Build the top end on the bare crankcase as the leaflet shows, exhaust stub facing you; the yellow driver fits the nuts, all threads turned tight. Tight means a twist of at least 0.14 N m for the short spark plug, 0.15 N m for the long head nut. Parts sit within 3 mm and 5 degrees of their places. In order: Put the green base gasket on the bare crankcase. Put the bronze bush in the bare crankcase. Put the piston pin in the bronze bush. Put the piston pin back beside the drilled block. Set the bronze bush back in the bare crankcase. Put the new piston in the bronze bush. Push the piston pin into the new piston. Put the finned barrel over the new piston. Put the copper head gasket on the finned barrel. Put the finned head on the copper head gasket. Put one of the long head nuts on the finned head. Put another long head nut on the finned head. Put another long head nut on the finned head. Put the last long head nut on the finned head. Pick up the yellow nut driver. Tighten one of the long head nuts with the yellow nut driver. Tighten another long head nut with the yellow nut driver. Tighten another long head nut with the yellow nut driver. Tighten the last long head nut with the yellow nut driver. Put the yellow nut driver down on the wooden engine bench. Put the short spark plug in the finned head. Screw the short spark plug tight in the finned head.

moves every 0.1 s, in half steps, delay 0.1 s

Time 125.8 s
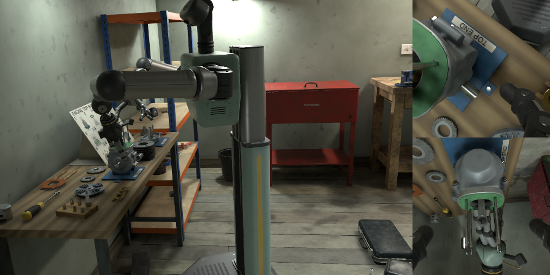C516 R409594678491570430599500487099t500441645i523600632m500557647r477603629e477560770 L410619623514594532542524412090t500529652i523430643m500421644r477543543e432537534

L504494499498498498500m500499500
L504494499499498496500
L504496499
L504496499500498498500m500499499
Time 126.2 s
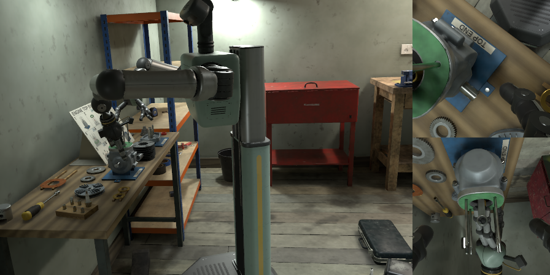C516 R409594678491570430599500487099t500441645i523600632m500557647r477603629e477560770 L411618623516594532543522413091t500529652i523430643m500420644r477543543e432537535

hold
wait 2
Lm500494497
hold
Lm500495497
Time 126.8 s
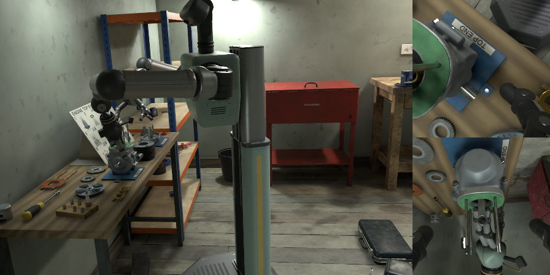C516 R409594678491570430599500487099t500441645i523600632m500557647r477603629e477560770 L411618623516593532544522413095t500529652i523430643m500417642r477543543e432537535

Lm500496498
hold
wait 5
L504500501500498498500
L506500501499494496500
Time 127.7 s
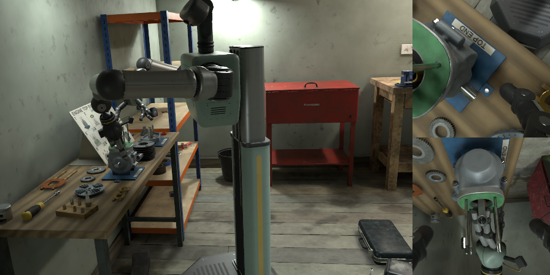C516 R409594678491570430599500487099t500441645i523600632m500557647r477603629e477560770 L411618623516593532545522413100t500529652i523430643m500412640r477543543e432537535

L508500502499494496500
L506500501
L504500499500498498500
hold
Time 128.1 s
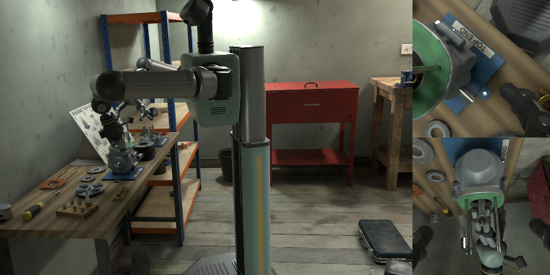C516 R409594678491570430599500487099t500441645i523600632m500557647r477603629e477560770 L412619624518593532548521415100t500529652i523430643m500412640r477543543e432538535

hold
Lm500496497
hold
hold
hold
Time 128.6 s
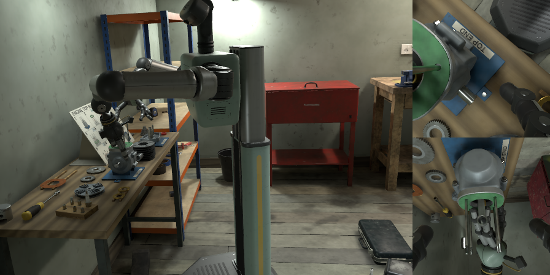C516 R409594678491570430599500487099t500441645i523600632m500557647r477603629e477560770 L412619624518593532548520415103t500529652i523430643m500409637r477543543e432538535

hold
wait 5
L504498499498500498500
L506500499499502496500
L504500499499502496500
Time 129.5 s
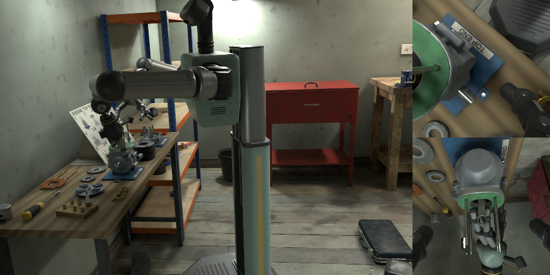C516 R409594678491570430599500487099t500441645i523600632m500557647r477603629e477560770 L412619624520593532548519415104t500529652i523430643m500408637r477543543e432538536

L507500497499500496500
L507500497499500496500
hold
L502502498
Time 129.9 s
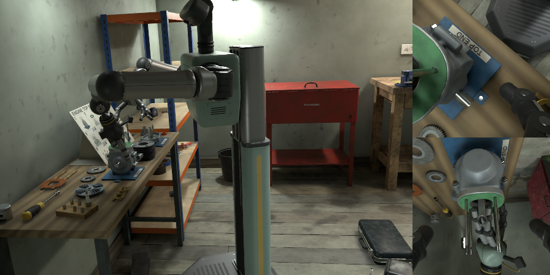C516 R409594678491570430599500487099t500441645i523600632m500557647r477603629e477560770 L413619624522592531549517414104t500529652i523430643m500408637r477543543e431538536

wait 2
L502500498
hold
L504502499500498500500
hold
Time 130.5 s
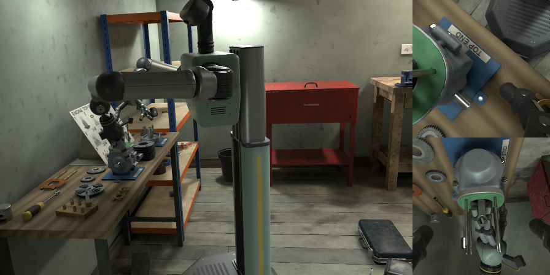C516 R409594678491570430599500487099t500441645i523600632m500557647r477603629e477560770 L413620624522592531549517414104t500529652i523430643m500408637r477543543e431539536

L502500498500498500500
L502500498500498500500
L502500498500498500500
L504500499500498500500
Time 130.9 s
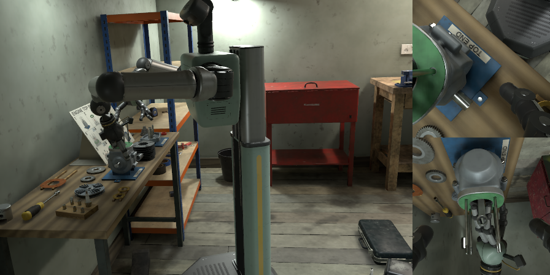C516 R409594678491570430599500487099t500441645i523600632m500557647r477603629e477560770 L413620624522592532550517415104t500529652i523430643m500408637r477543543e431539536

L504500499500498500500e500492500
L504500499500496500500e500492498
Le500500500
L502500500500496502500
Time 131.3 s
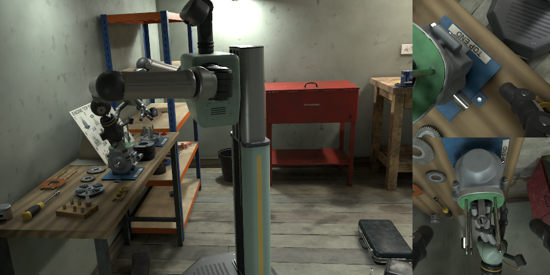C516 R409594678491570430599500487099t500441645i523600632m500557647r477603629e477560770 L413620624521592532552517416104t500529652i523429643m500408637r477543543e432538536

L502500500
hold
Lm500501501
Lm500502502
hold
Lm500501501
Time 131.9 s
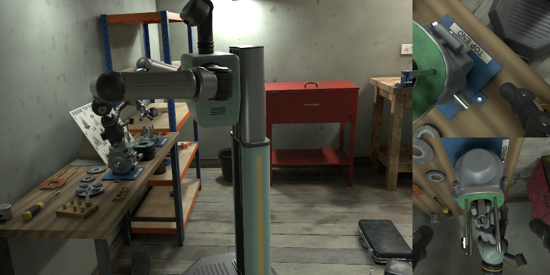C516 R409594678491570430599500487099t500441645i523600632m500557647r477603629e477560770 L413620624520593532553517417103t500529652i523429643m500408638r477543543e432539535

L503500497
Lm500498498
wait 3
L502498498m500505504
Lm500505504
Lm500505504
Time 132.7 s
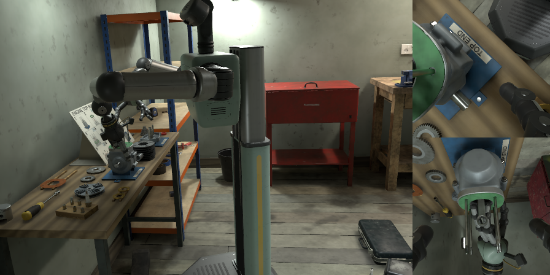C516 R409594678491570430599500487099t500441645i523600632m500557647r477603629e477560770 L413620624520593532553517417103t500529652i523429643m500409638r477543543e432539535

Lm500504503
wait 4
Lm500503501
hold
hold
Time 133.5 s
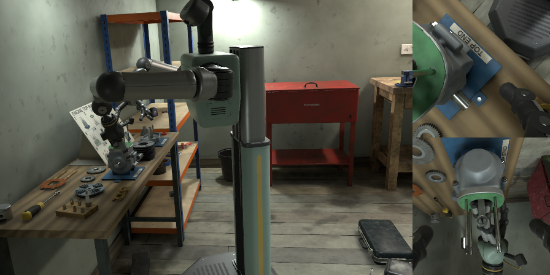C516 R409594678491570430599500487099t500441645i523600632m500557647r477603629e477560770 L413620624520592532553517417101t500529652i523429643m500410639r477543543e432539535

hold
Lm500501501
L503498497
hold
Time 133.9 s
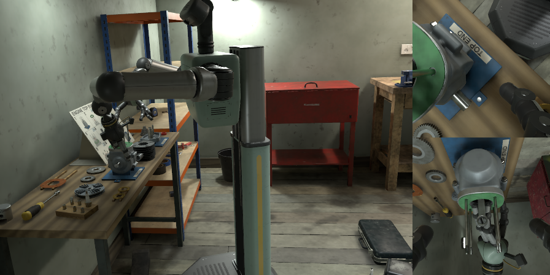C516 R409594678491570430599500487099t500441645i523600632m500557647r477603629e477560770 L413620624520592532553517417101t500529652i523429643m500411639r477543543e432539535

L502496498m500502501
hold
L502496498
L502496498
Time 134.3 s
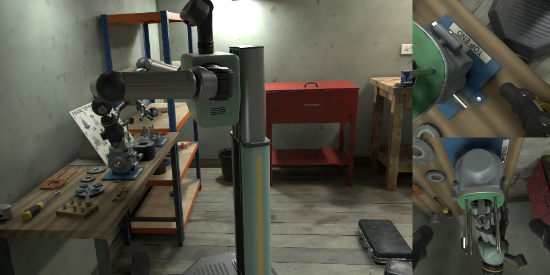C516 R409594678491570430599500487099t500441645i523600632m500557647r477603629e477560770 L413620624520593532553517417099t500529652i523429643m500412640r477543543e432538535

L502496498m500502501
L502496498m500502502
L502496498m500503502
L502496498m500504502
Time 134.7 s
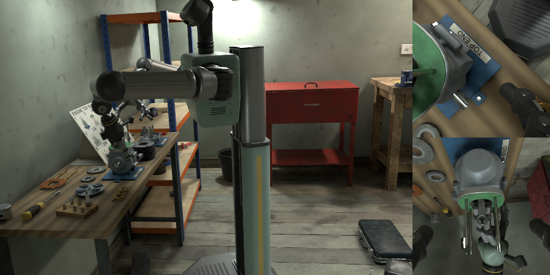C516 R409594678491570430599500487099t500441645i523600632m500557647r477603629e477560770 L413619624520593532553517417098t500529652i523430643m500413641r477543543e432538535

L502496498
hold
hold
hold
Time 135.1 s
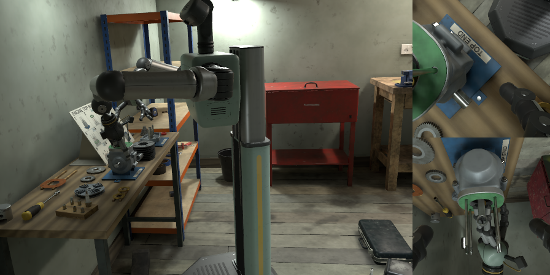C516 R409594678491570430599500487099t500441645i523600632m500557647r477603629e477560770 L413619624520593532553517417096t500529652i523430643m500415642r477543543e432538535

L502498498502500502500
L500498498501502504500
L498498498501504506500m500501501
L498498498502504509500
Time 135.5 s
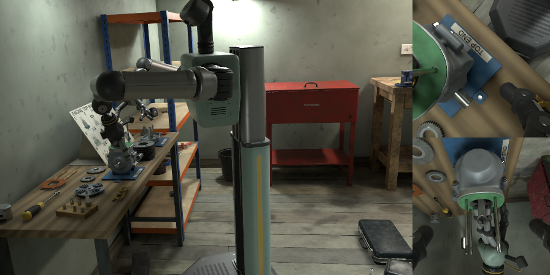C516 R409594678491570430599500487099t500441645i523600632m500557647r477603629e477560770 L413619624518593532551519416095t500529652i523430643m500416642r477543543e432538534

L499498496502502509500
hold
hold
hold
